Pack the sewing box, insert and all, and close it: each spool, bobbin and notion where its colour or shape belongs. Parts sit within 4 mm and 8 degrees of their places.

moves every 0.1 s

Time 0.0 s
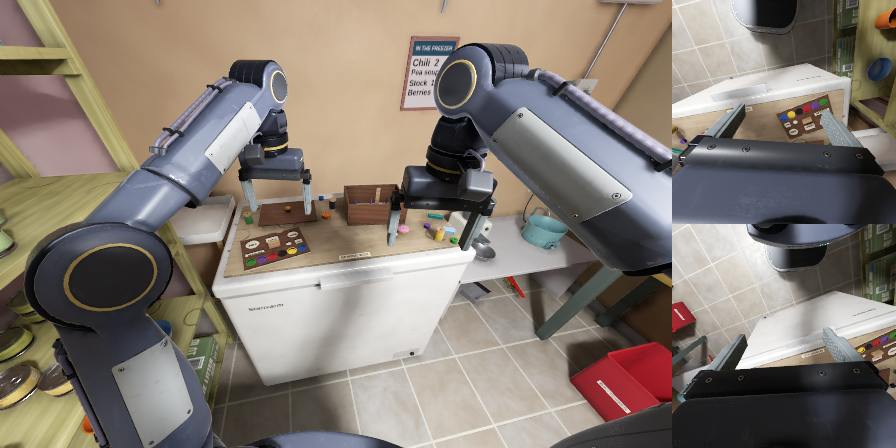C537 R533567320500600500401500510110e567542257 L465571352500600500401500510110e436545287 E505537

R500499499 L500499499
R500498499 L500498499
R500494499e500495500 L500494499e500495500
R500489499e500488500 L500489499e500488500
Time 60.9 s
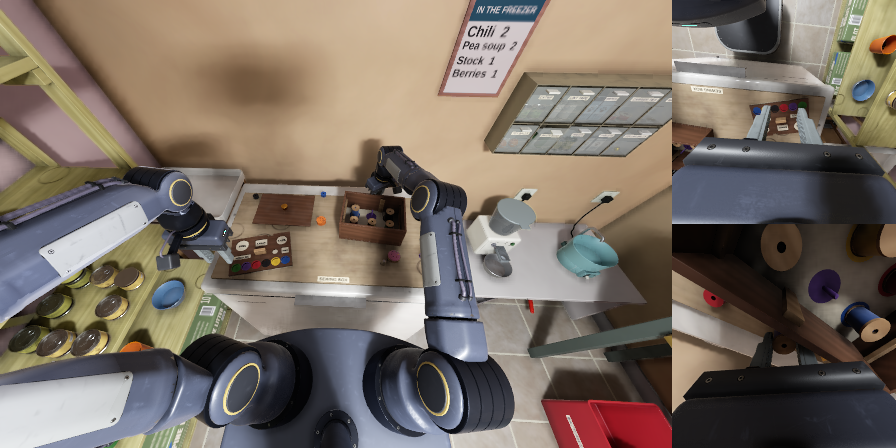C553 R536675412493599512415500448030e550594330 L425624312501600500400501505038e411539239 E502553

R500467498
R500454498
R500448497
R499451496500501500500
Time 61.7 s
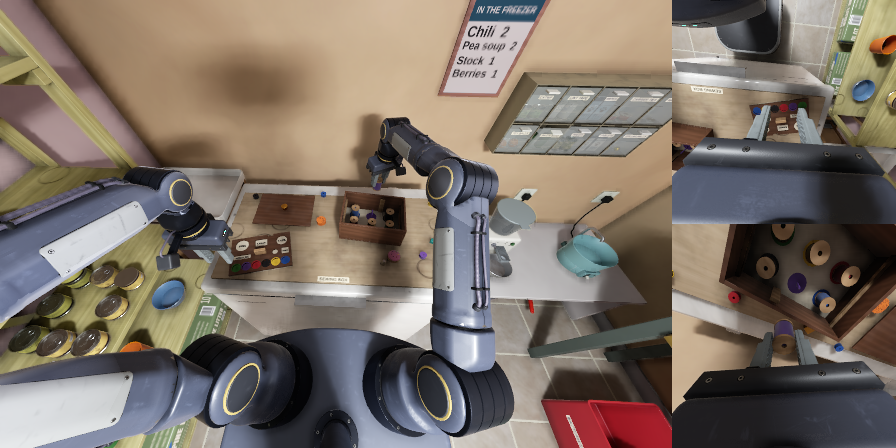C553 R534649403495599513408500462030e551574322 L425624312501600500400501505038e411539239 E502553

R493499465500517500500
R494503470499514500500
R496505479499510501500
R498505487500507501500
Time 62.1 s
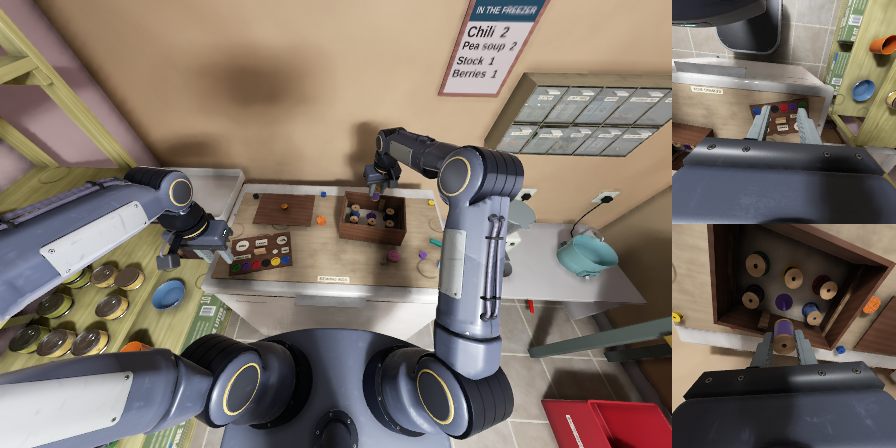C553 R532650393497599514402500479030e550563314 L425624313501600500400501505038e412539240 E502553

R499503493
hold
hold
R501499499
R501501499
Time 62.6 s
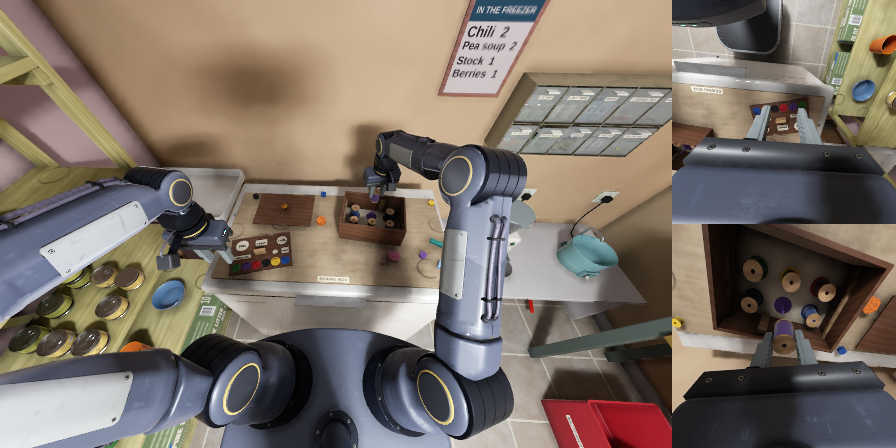C553 R531651392497599514402500481030e550562313 L425624313501600500400501505038e412539239 E502553

R501508499
R500517500
R500526500
R501531499
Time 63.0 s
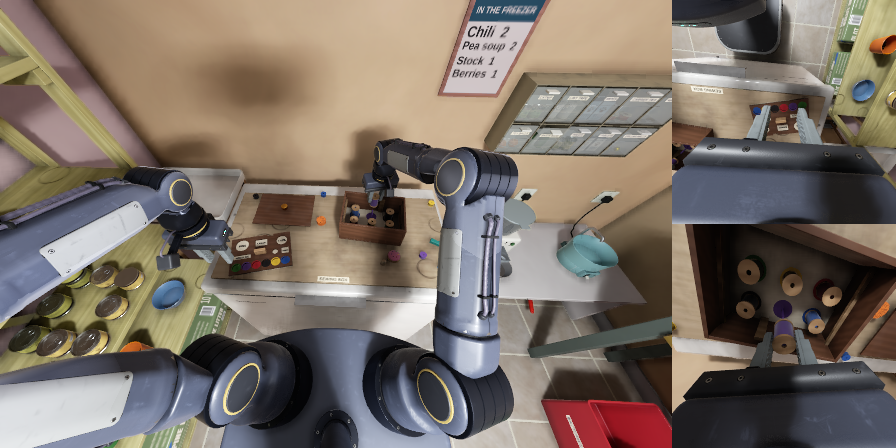C553 R531657392497599514402500481030e550564316 L425624313501600500400501505038e412539239 E502553

R501525499
R501518499
R500513499
R500514498
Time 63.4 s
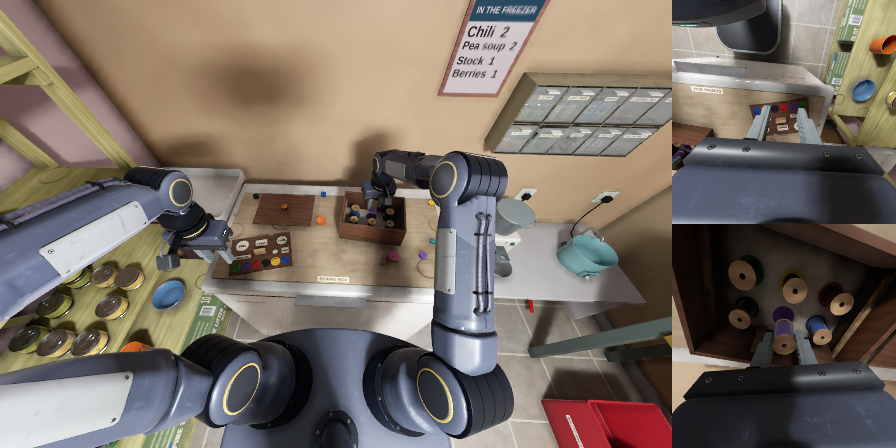C553 R531667392497599514402500481030e550568318 L425624313501600500400501505038e412539239 E502553

R500519499
R501523499
R501520499
R501512499
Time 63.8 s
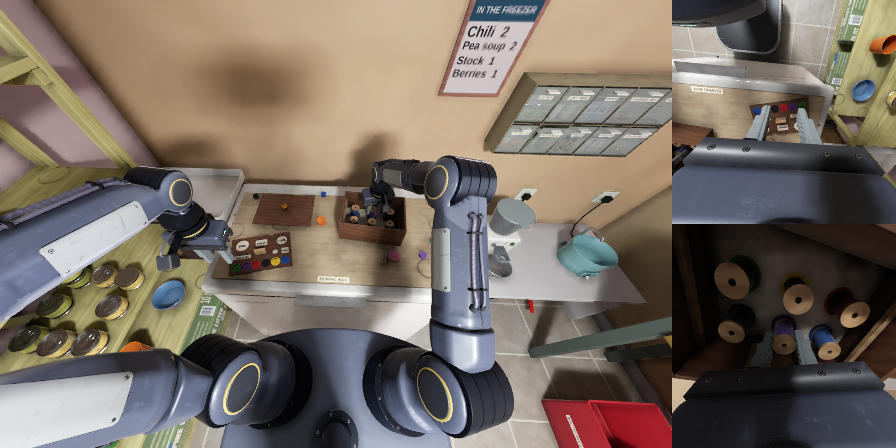C553 R531675392497599514402500481030e549572321 L425624312501600500400501505038e412539239 E502553

R500505499
hold
hold
R500500499500500500510 L504502506501500501497
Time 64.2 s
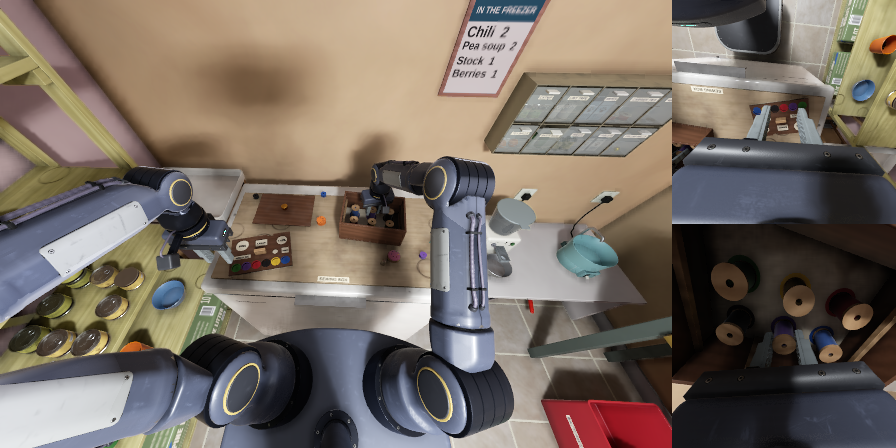C553 R531676392497599514402500481030e549573321 L425624313501600500400501505038e412539239 E502553

R500498499500500500508 L508505515
R501492499 L515510529502501500500
R501482500 L521514540503502499500
R500467500 L525517546504502500500
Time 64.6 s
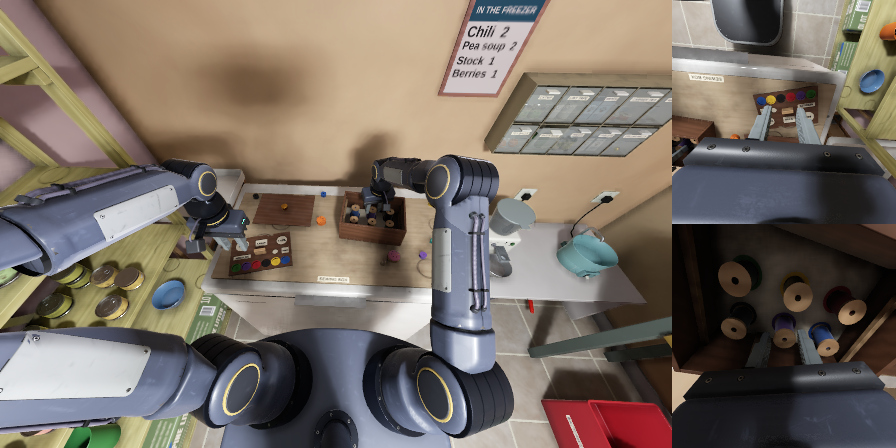C553 R531673392497599514402500481038e549571320 L430628323500600502400500506035e415537252 E502553

R501456497 L526517548504501500500
R506453486500501500500 L526517549504501500500
R512458473499502500500 L525517549504501499500
R518468462498503500500 L525517548505501499500
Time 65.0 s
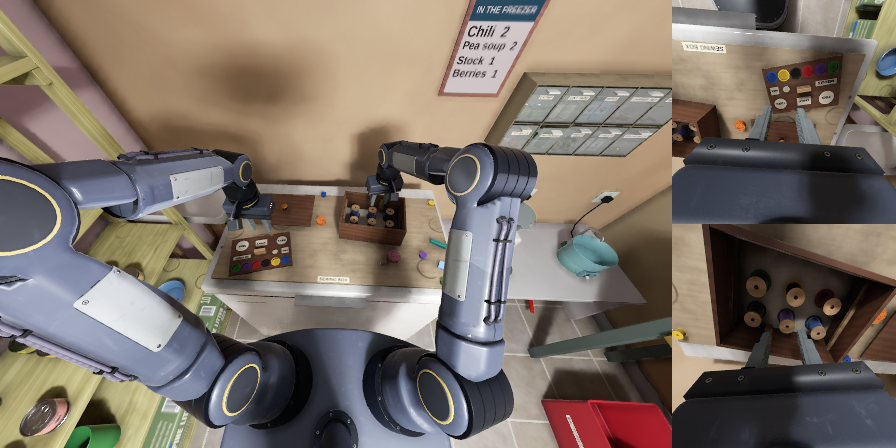C553 R534654385497599514402500483038e552560312 L442637346501600507400500508035e423537274 E502553

R520472455498503500500 L525517549505502500500
R521476452497504499500 L526517549504502500500
R522475452497504499500 L526518549504501499500
R522476453497504499500 L523520547504501499500
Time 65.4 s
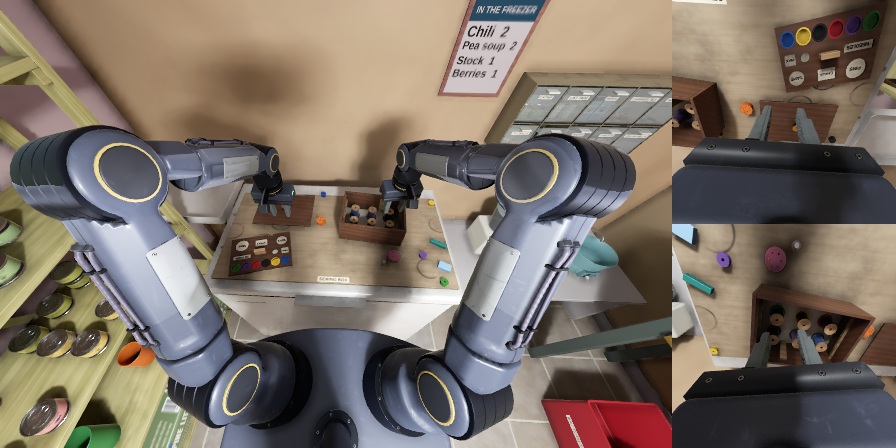C553 R543644366499599511401500488038e558547296 L452644366501599512400500510035e431543293 E502553

R521476453497503500500 L522521545504501500500
R521478452497503500500 L523523544504501500500
R522480452497504500500 L523524545504501499500
R522482451497504499500 L523525546504501499500
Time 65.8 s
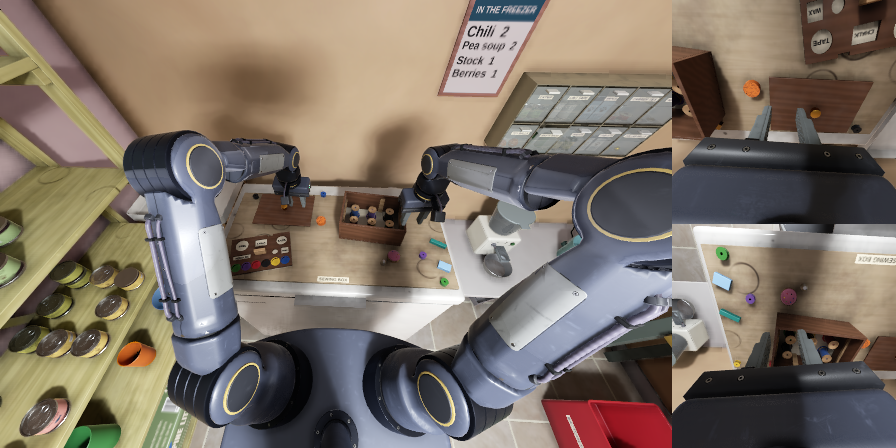C553 R551635347499600507400499493038e565539277 L461654385502599516401500511035e440553310 E502553

R522484451497504499500 L522525545504501500500
R523485449497504500500 L523526546504502500500
R524486448497504500500 L523525547504502499500
R523487449497504500500 L523524546504501499500
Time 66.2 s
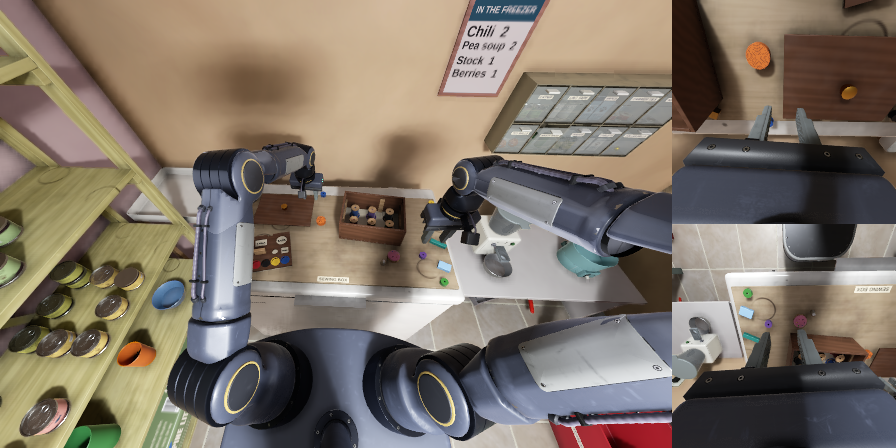C553 R561629326500600504400500499038e571536257 L471665404503598520401500514035e448569324 E502553

R522487449497504499500 L522525546504501499500
R520488454497504499500 L521523543504501500500
R517489461498503500500 L517520537504501500500
R512492472498502500500 L513513526
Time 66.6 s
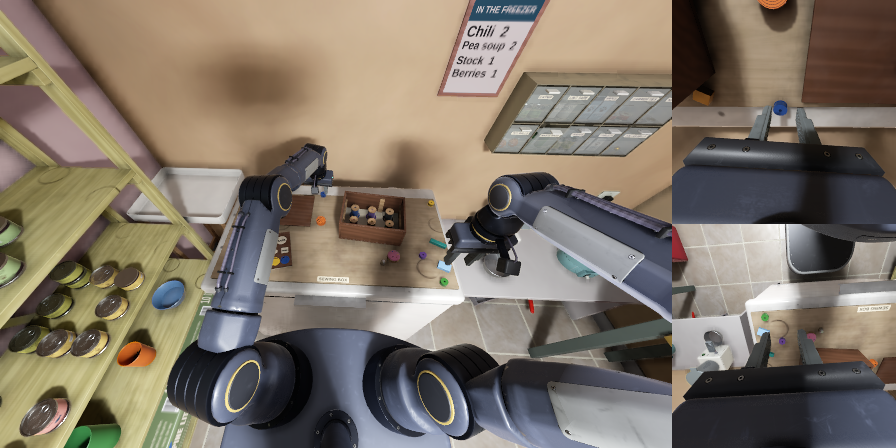C553 R567625310500600502400500503038e576538236 L479674419503597524401499515035e456592333 E502553

R508495481 L507508516502500499500
R503497491 L503503508
hold
R499499499
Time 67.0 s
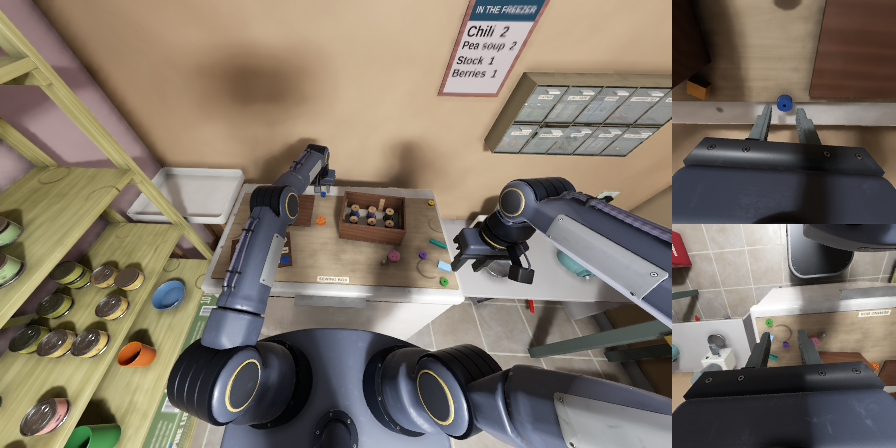C553 R570624306500600500400500504038e576540231 L481676424504597525401500515035e458601335 E502553

hold
R500499499500501500500
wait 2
R499500499
hold
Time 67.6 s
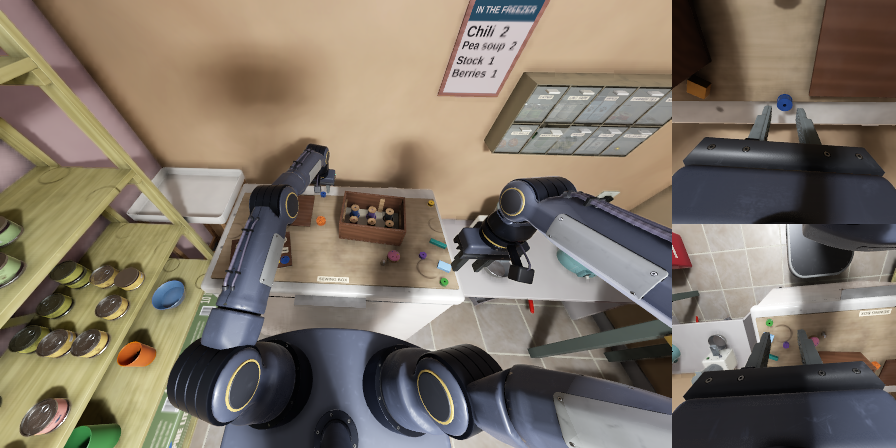C553 R570624306500600500400500505038e576540231 L481676424504597526401500515035e458601335 E502553

hold
hold
L499503498
L499507498
R499499499 L499510499
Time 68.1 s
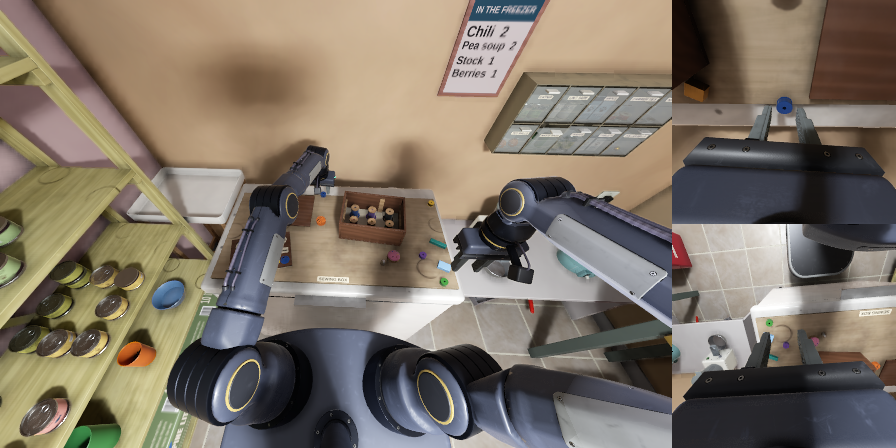C553 R570624306500600500400500505038e576539231 L481678423504597526401500515035e458601335 E502553

L499510499
L499508499
L499505499
L499502499
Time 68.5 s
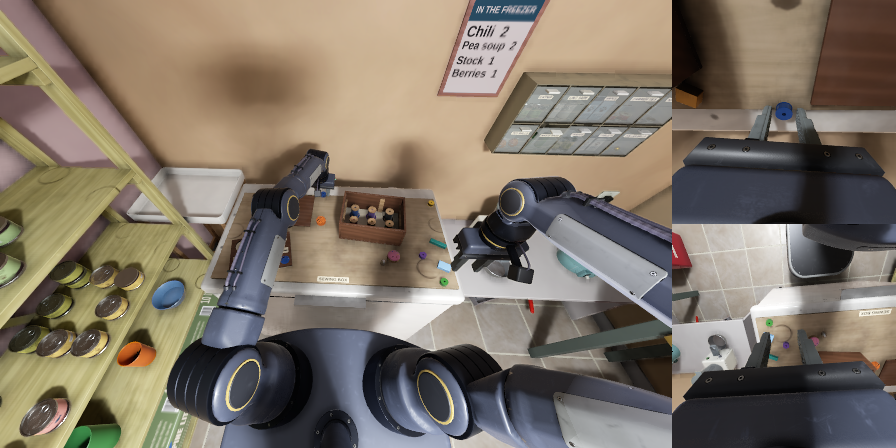C553 R570624306500600500400500505038e576539231 L481681424504597526401500515035e459604336 E502553

hold
L499499499500500500485
hold
hold
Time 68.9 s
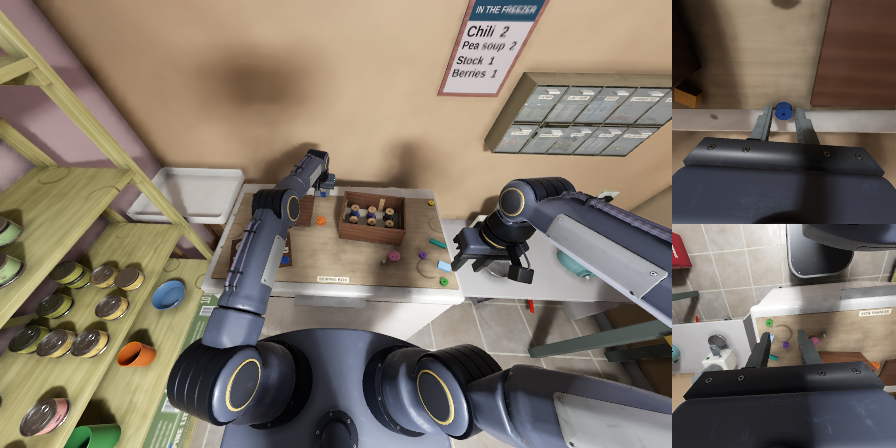C553 R570624306500600500400500505038e576540231 L481681424504597526401500515025e459604336 E502553

hold
L500498498
L499492498
L498485496
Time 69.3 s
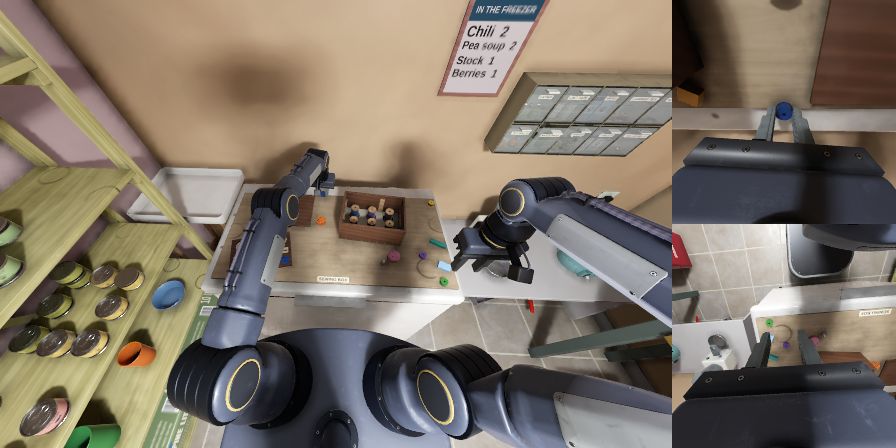C553 R570624306500600500400500505038e576539231 L481681424504597525401500515023e458603335 E502553

L495483487
L491486476
L486489464500501500500
L483492456
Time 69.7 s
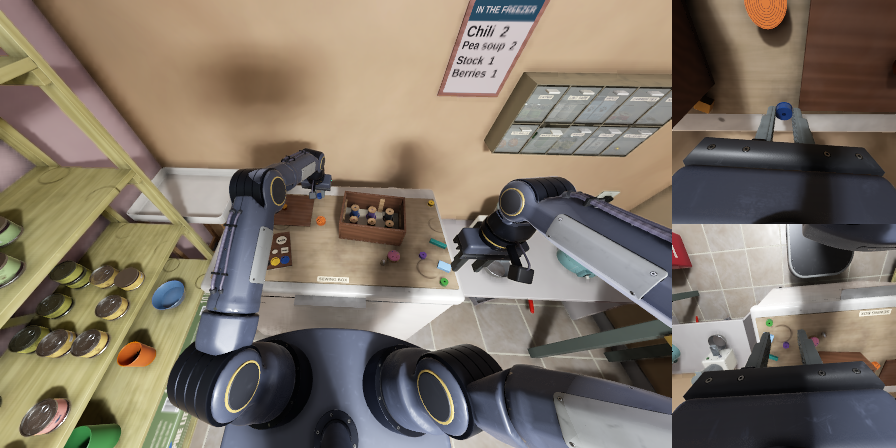C553 R570624306500600500400500505038e576539231 L476675413504596526401500516023e454586331 E502553

L481493449
L480494446
L479495445
L479497445
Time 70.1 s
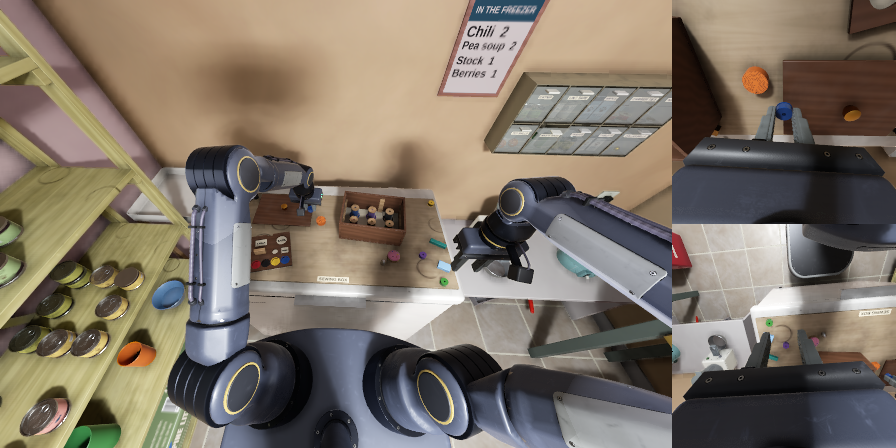C553 R570624306500600500400500505038e576539232 L468672392504596526401500516023e447566322 E502553

L479499446
L479500445
L479502446499501500500
L479504446
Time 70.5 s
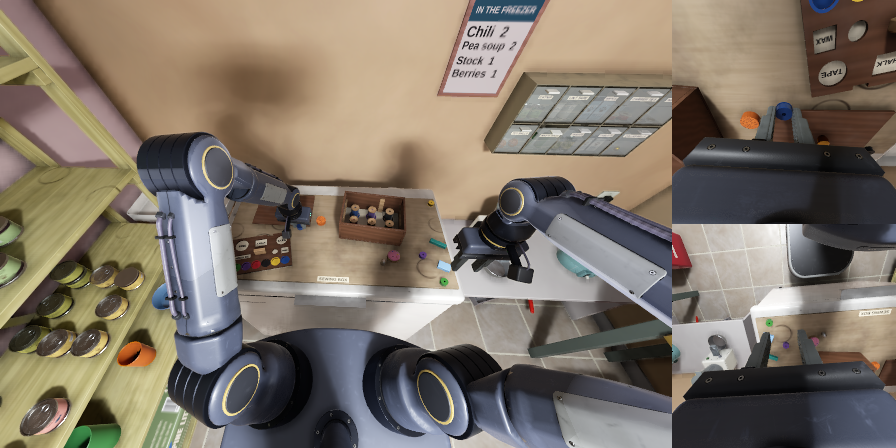C553 R570624306500600500400500505038e576539232 L461672373504596526401500516023e442554311 E502553

L479506446
L480506447
L481505451
L483504456500500500500
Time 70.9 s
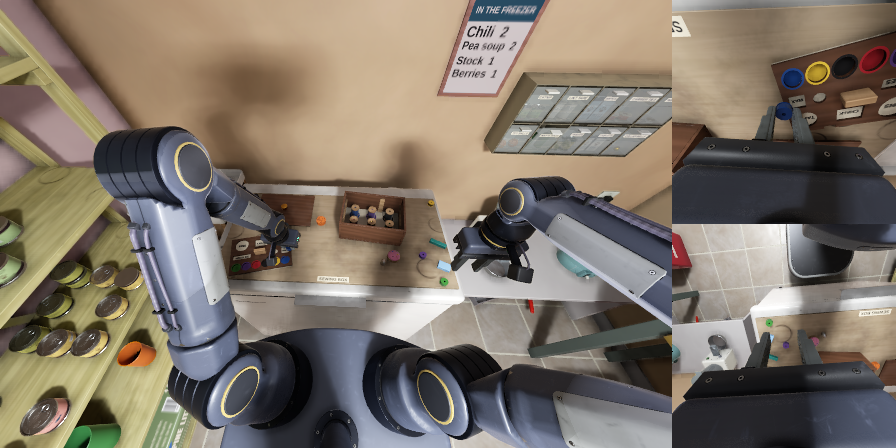C553 R570624306500600500400500505038e576539232 L453675352504597526401500517023e440548303 E502553

L487505467
L492505480
L496504490
hold
